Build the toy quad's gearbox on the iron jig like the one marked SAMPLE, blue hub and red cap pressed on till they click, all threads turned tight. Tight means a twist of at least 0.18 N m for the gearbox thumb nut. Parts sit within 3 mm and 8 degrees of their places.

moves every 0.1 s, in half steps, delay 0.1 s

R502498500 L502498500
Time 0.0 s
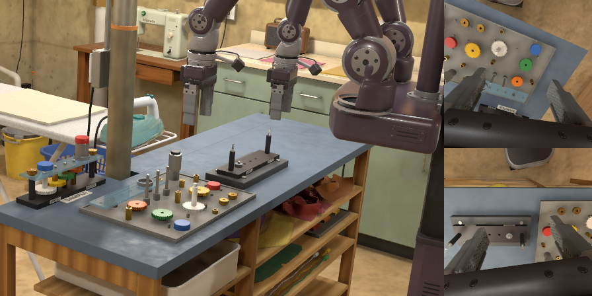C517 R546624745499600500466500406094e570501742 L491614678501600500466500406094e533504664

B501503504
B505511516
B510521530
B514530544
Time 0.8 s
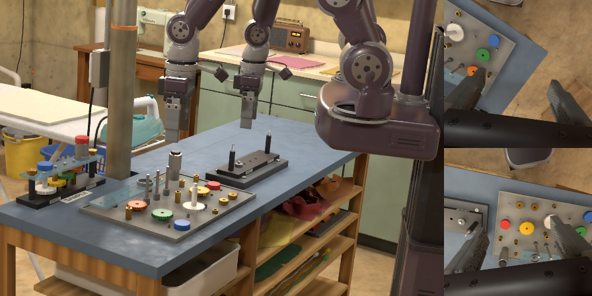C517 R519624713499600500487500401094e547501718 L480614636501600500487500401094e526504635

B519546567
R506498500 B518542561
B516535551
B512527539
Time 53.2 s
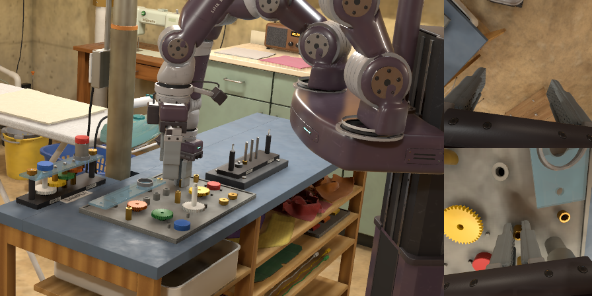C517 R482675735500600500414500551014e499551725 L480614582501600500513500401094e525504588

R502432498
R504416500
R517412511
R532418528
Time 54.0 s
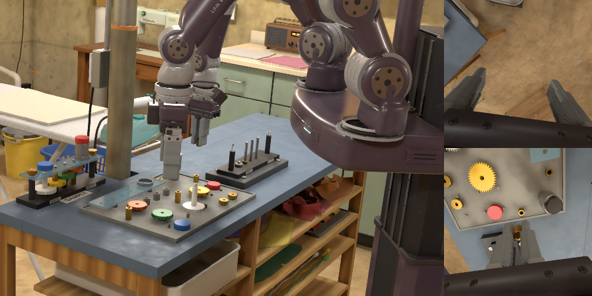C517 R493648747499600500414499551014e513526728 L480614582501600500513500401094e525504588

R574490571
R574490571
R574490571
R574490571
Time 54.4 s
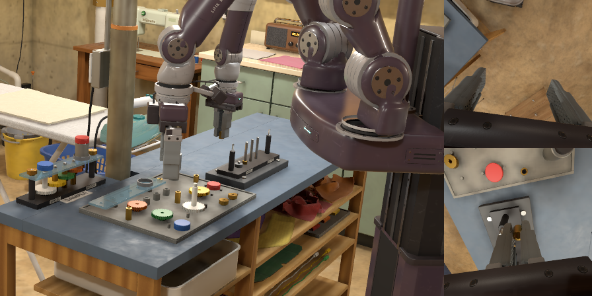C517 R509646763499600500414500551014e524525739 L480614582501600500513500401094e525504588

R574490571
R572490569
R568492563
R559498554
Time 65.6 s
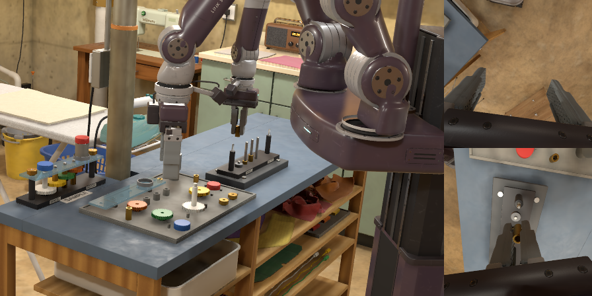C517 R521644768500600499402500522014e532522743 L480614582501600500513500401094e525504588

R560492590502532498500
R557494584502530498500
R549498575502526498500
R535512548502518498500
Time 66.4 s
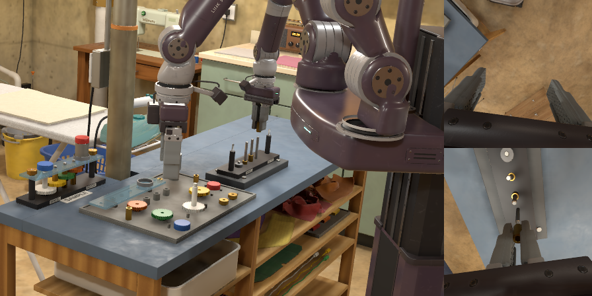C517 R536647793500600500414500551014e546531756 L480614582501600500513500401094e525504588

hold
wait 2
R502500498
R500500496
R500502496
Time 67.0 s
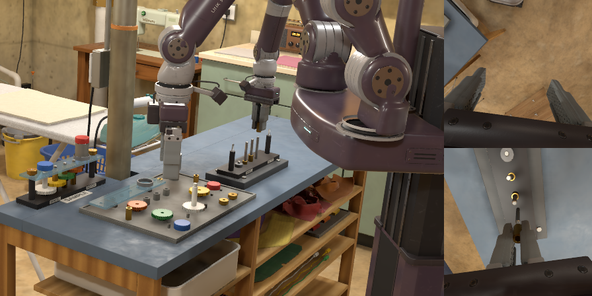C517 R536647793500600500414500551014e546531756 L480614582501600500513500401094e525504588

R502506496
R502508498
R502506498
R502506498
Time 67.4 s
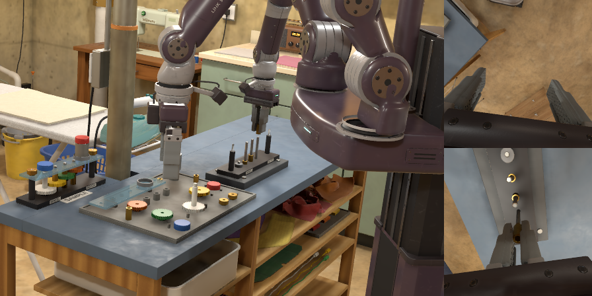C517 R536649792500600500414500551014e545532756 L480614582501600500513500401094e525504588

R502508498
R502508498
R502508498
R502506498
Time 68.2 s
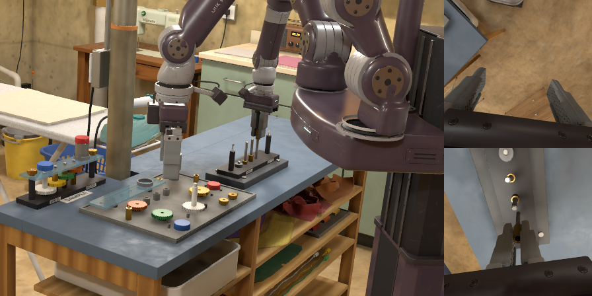C517 R536653792500600500414500551014e545536758 L480614582501600500513500401094e525504588

hold
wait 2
R502496496
hold
hold
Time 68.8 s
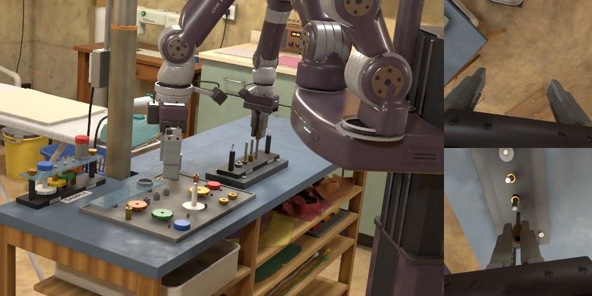C517 R536653792500600500414500551014e545535758 L480614582501600500513500401094e525504588

hold
R502508498
R502520498
R502528500
R500534500
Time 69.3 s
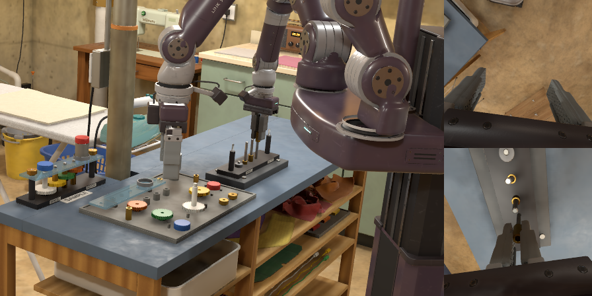C517 R536655792500600500414500551014e545537758 L480614582501600500513500401094e525504588

R500536498
R502536496
R502530498
R502524498
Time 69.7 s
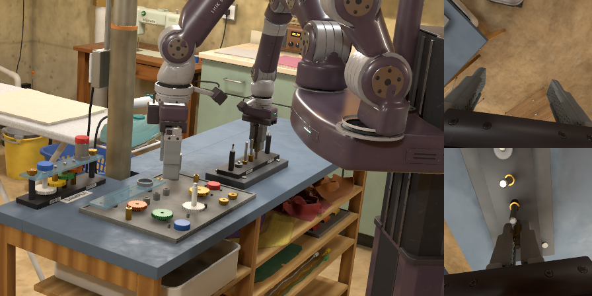C517 R536664792500600499414500551014e544545760 L480614582501600500513500401094e525504588

R502516498
R502512498
hold
hold
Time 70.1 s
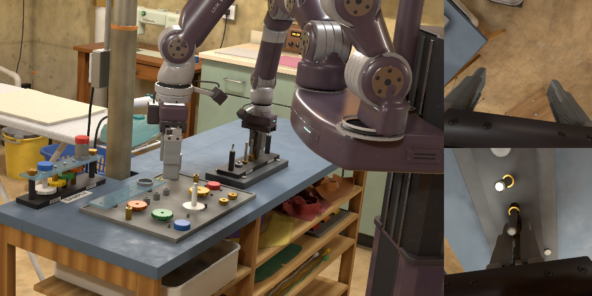C517 R536668792500600500414500551014e544549761 L480614582501600500513500401094e525504588

R500498500500500500510
hold
R502498498
hold
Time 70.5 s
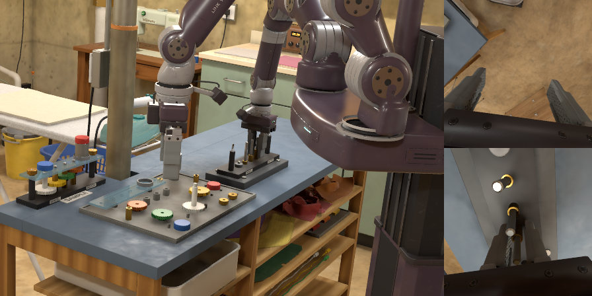C517 R536668792500600500414500551024e544549761 L480614582501600500513500401094e525504588

R502494498
R502474498
R502450498
R502424498
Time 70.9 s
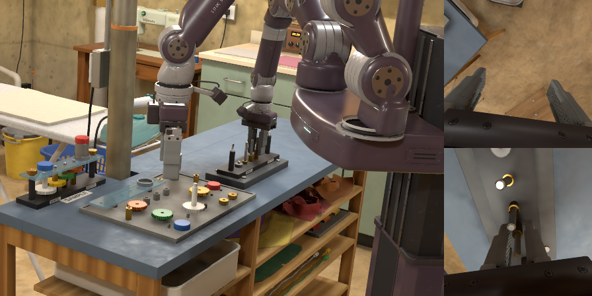C517 R536665792500600500414500551024e544547761 L480614582501600500513500401094e525504588

R501410492500500500503
R488418467
R474440440
R463470417
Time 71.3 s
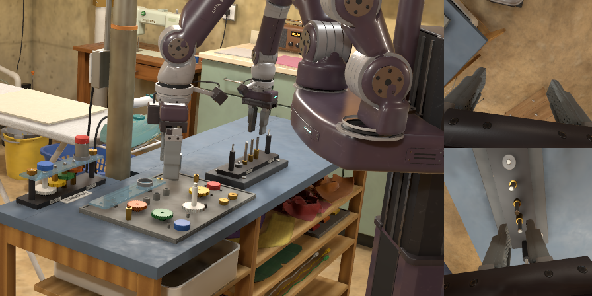C517 R534647788500600501414499551027e544531755 L480614582501600500513500401094e525504588

R456492405
R454502399
R457504397
R457504397
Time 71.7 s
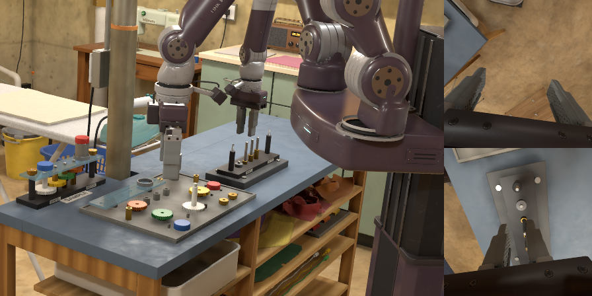C517 R524646767500600501414500551027e536523746 L480614582501600500513500401094e525504588

R456502399500500500500
R456502399
R457504397
R457504397498502500500
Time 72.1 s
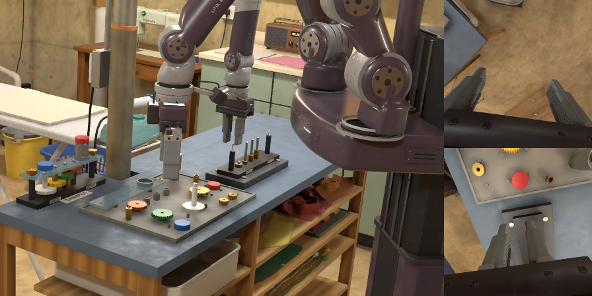C517 R513647745500600501414500551027e525521735 L480614582501600500513500401094e525504588

R456504399
R456504399
R456504399e457504421 Le500498500
R458504399e461506415
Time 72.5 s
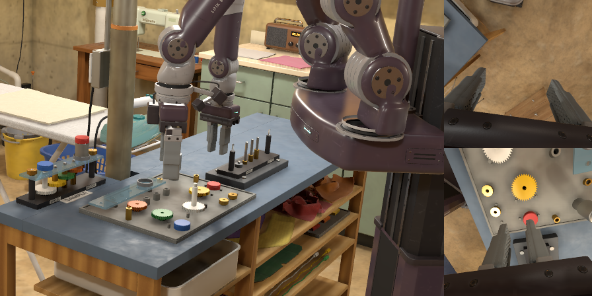C517 R503648723500600500414500552027e514521719 L480614582501600500513500401094e525504588

R458504401e467508416
R458504407e477508418 Le500504500
R461504417
R474512440
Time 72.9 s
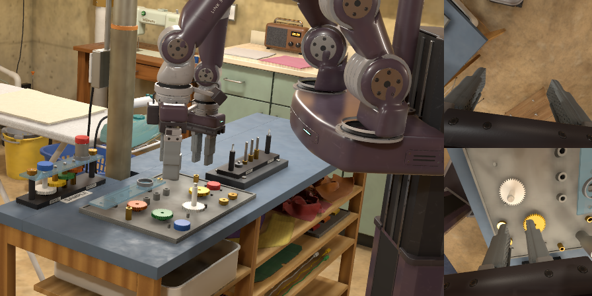C517 R493649702501600501414500552027e507523701 L480614582501600500513500401094e525504589

R486520465
R495514484
hold
hold
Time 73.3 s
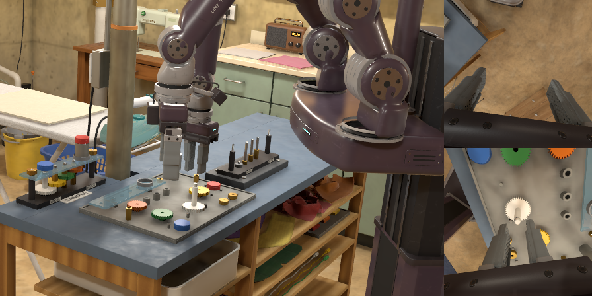C517 R490652695500600500414500552027e504526694 L480614582501600500513500401094e525504588

hold
R502516500
R502534500
R502546500e470544502
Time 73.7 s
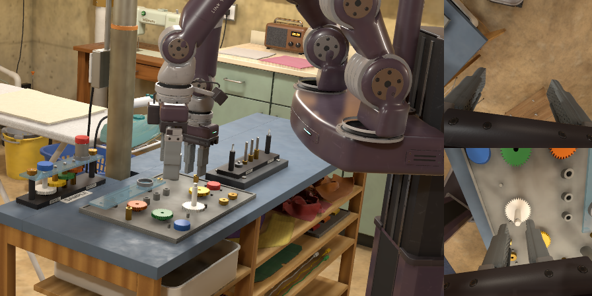C517 R491655695500600500414500552027e503528694 L480614582501600500513500401094e525504588

R502550500e466550502
R504548500e474546502
R504540500
R504528500
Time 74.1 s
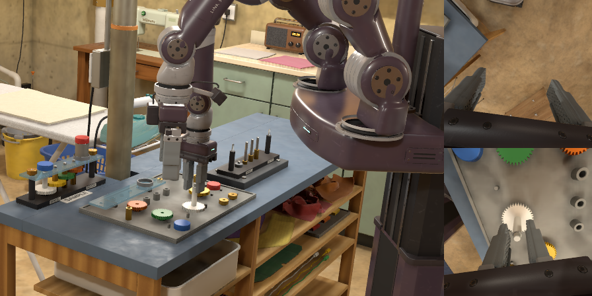C517 R491666696501600500414501552027e497538695 L480614582501600500513500401094e524504588

R504518500
R502508500
hold
hold
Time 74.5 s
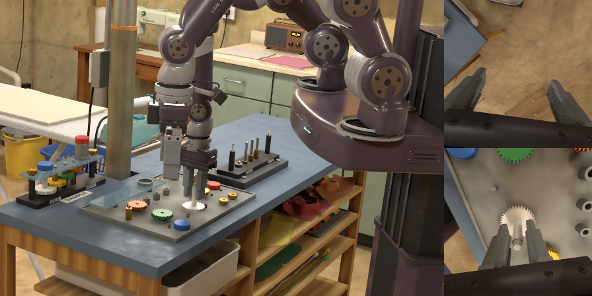C517 R491669696500600500414500552027e495542695 L480614582501600500513500401094e525504588

R502498500500500500474
hold
hold
hold
hold
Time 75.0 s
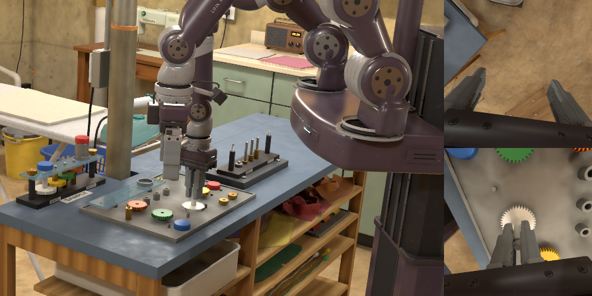C517 R491669696500600500414500552013e495542695 L480614582501600500513500401094e525504588

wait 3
R502500500
hold
hold
R502478500
R502454504502500500500
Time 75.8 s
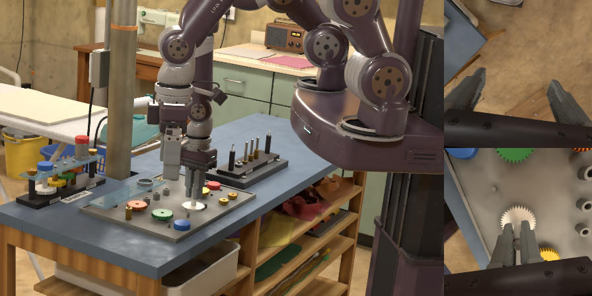C517 R491669696500600500414500552013e495542695 L480614582501600500513500401094e525504588

R509436517
R520428535
R528438560500500500500
R537454579e525456572 Le500502500
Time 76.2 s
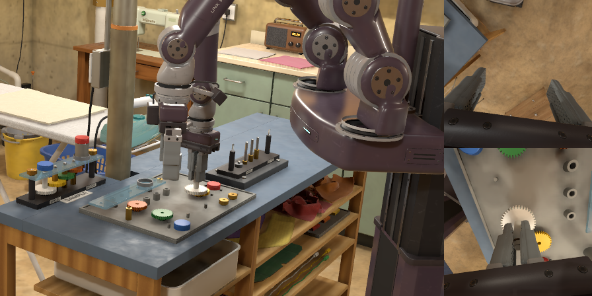C517 R492657700499600500414499552013e500530699 L480614582501600500513500401094e525504588

R542466587e523468580 Le502502500
R542474589e527474582 Le502502500
R542476589e533478580 Le502502500
R540474589e535476578 Le502502500
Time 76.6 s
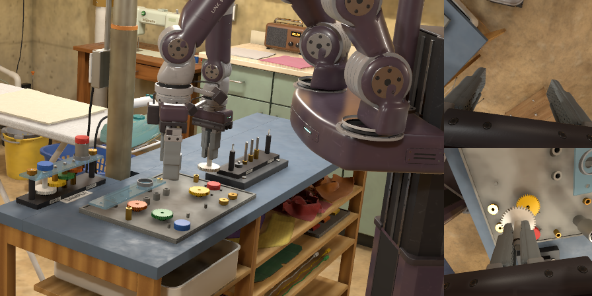C517 R500648719499600500414499552013e507521716 L480614582501600500513500401094e525504588

R539474583
R535476576500500500500
R535474580
R538470589
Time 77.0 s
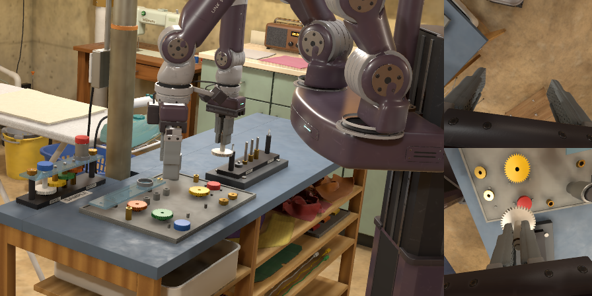C517 R509643738500600500414500551013e517517730 L480614582501600500513500401094e525504588

R542472593
R542476593
R538498587
R535530574
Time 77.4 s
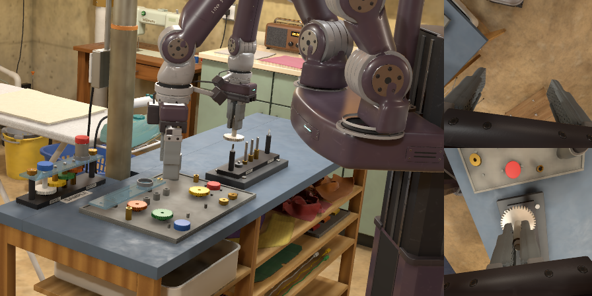C517 R517637758499600500414499552013e529514739 L480614582501600500513500401094e525504588

R525556552
R511572523
R504566504502498500500
R502550496
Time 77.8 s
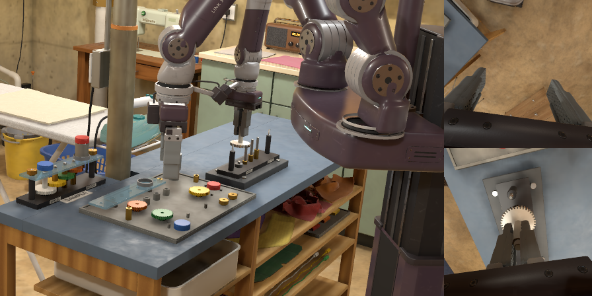C517 R522648770500600500414500552013e532525750 L480614583501600500513500401094e525504588

R502530496
hold
hold
hold
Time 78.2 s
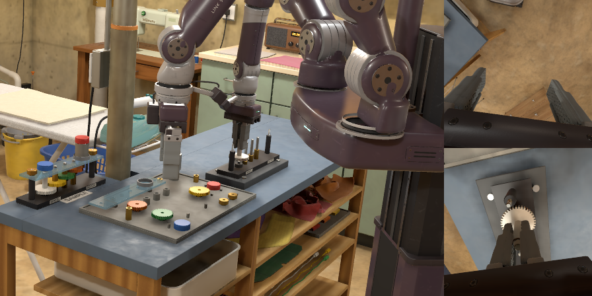C517 R522656769500600500414500551013e530531752 L480614582501600500513500401094e525504588

hold
hold
R504500496
R504502496
R504504496
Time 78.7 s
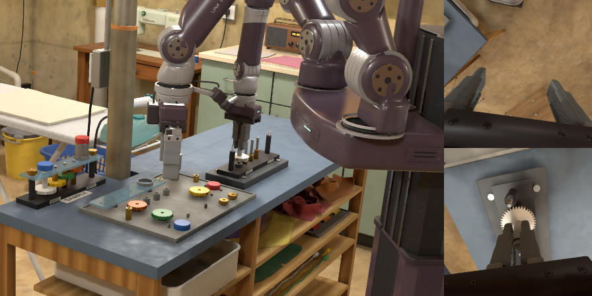C517 R522656769500600500414500551013e530532752 L480614582501600500513500401094e525504588

R502506498
R502508498
R502508498
R502506498
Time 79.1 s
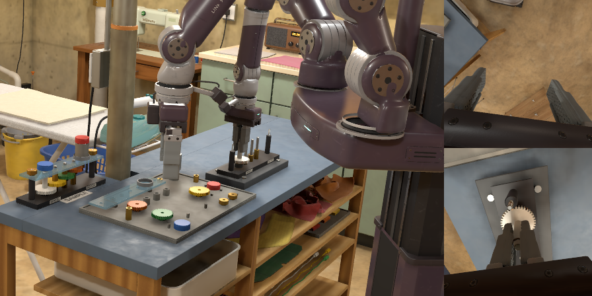C517 R522658769500600500414500551013e530533753 L480614582501600500513500401094e525504588

R502506498
R502506498
R502506498
hold
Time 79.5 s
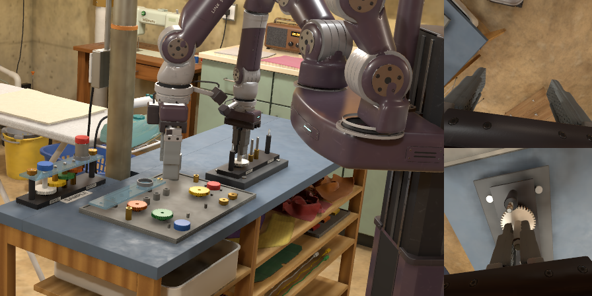C517 R522660769500600500414500551013e530535754 L480614582501600500513500401094e525504588

hold
hold
R502498500500500500500
hold
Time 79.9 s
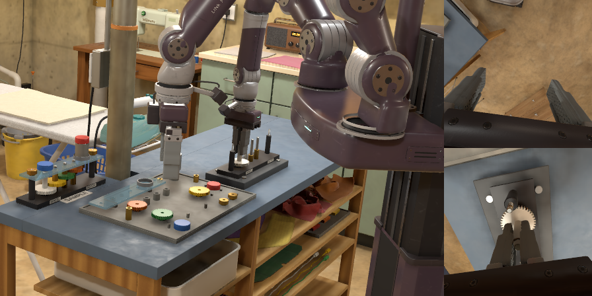C517 R522660769500600500414500551013e530535754 L480614582501600500513500401094e525504588

hold
hold
R502498498500500500513
hold
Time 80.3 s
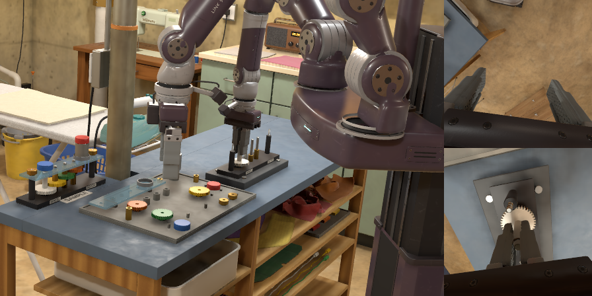C517 R522660769500600500414500551013e530535754 L480614582501600500513500401094e525504588

hold
hold
R502496498
R502480498
R502460498
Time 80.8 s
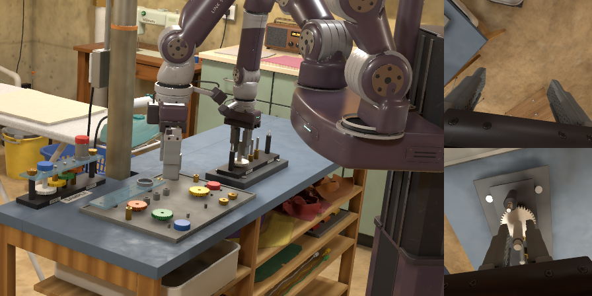C517 R522660769500600500414500551026e530535753 L480614582501600500513500401094e525504588

R501436492
R495424486500500500540
R481452459
R463492429
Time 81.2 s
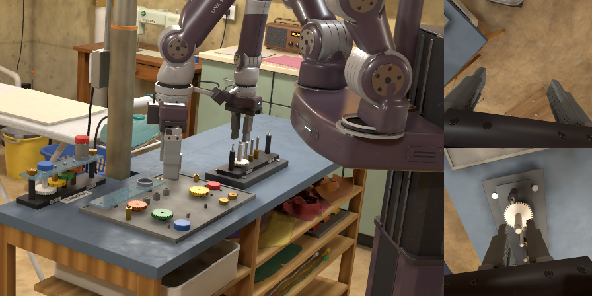C517 R521648768500600501414499551041e531524748 L480614582501600500513500401094e525504588

R453518415
R454528413
R456532413
R456532413
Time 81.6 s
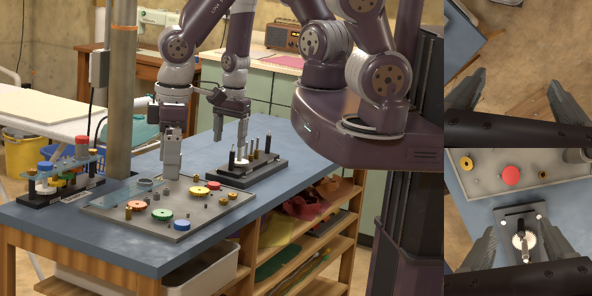C517 R511650751500600501414500551066e520524740 L480614582501600500513500401094e525504589

R456532413e425530453 Le502500500
R456532413
R457530421500502500500
R463528429
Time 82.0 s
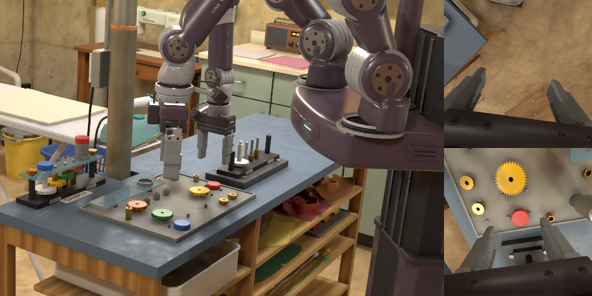C517 R501657732500600500414500551066e505530729 L480614582501600500513500401094e525504589

R471520446500500502500
R482514463
R491506479
hold
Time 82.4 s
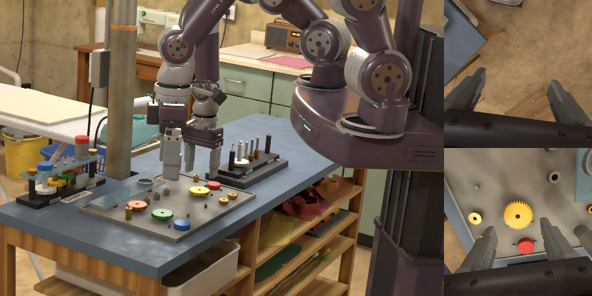C517 R494662720500600501414500552066e497535718 L480614582501600500513500401094e525504589

hold
hold
R502518502
R502536504
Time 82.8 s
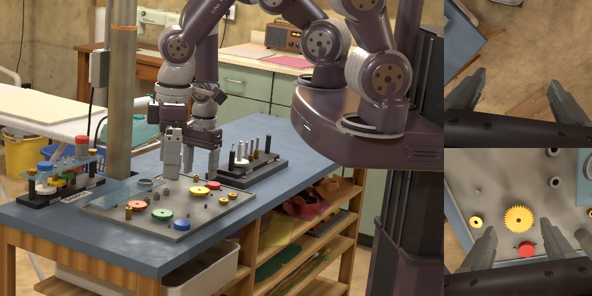C517 R494662719500600500414500551066e497535717 L480614582501600500513500401094e525504589

R502544504
R504544502
R504534500
R502522498
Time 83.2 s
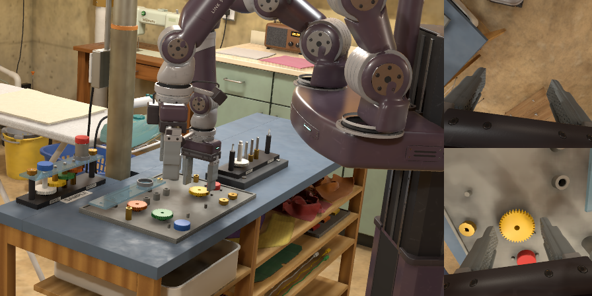C517 R494672720500600500414500552066e495545719 L480614582501600500513500401094e525504589

R504510498
hold
hold
R500498498500500500460
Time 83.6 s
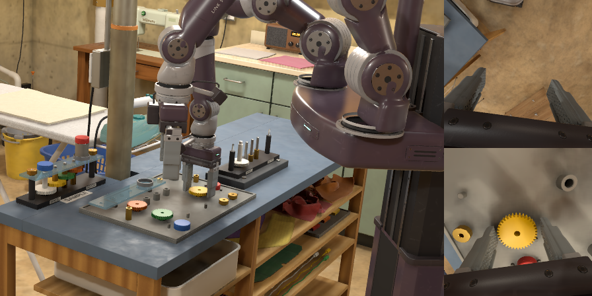C517 R494675720500600500414500552066e494548719 L480614582501600500513500401094e525504589

R500498498500500500460
R502498500500500500460
R502498500500500500490
R502498498500500500490
